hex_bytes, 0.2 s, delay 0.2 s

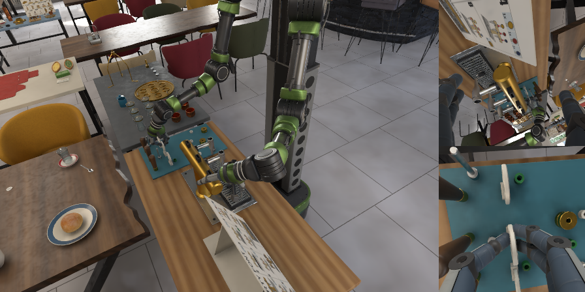R -391 935 1124, 0 97 24, 89 -11 45, 0, tips 0 -8 144, 12 8 146, -12 8 146. L -52 710 614, -37 84 40, -93 -35 -11, 126, tips 0 75 146, 12 -74 147, -12 -74 147. Base. Camera 1003, -5 66 75, 100 8 0

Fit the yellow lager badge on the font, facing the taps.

8008007FB800800800FFF800800800800800800800800800800800800800800800000800800800800800800800800800800800800
